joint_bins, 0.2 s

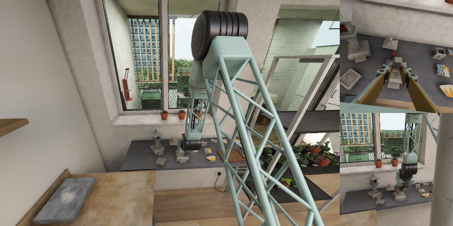R joints -7 37 136 7 -34 -2, 771 73 86, 64 1 -76, 2 -100 0, 29. Torso joints 149. Camera 72 206 751, 90 -4 -43, -4 -100 0

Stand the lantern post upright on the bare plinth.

128 130 128 128 126 128 25 128
